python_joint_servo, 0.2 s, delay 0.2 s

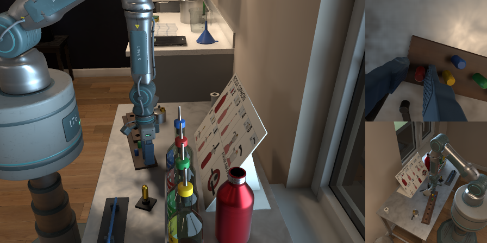R joints 5 55 126 -3 -1 -20, 418 -35 25, -1 0 -100, -29 96 0, 28. Torso joints 306. Base. Camera 581 -978 707, -4 87 -50, 100 3 -1
arm.servo_j([0.092, 0.967, 2.197, -0.047, -0.020, -0.342])
arm.gripper.move(0.028)
torso.move(0.306)
base.move(0.000, 0.000, 0.000)

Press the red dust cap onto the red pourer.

arm.servo_j([0.090, 0.967, 2.196, -0.050, -0.018, -0.337])
arm.gripper.move(0.000)
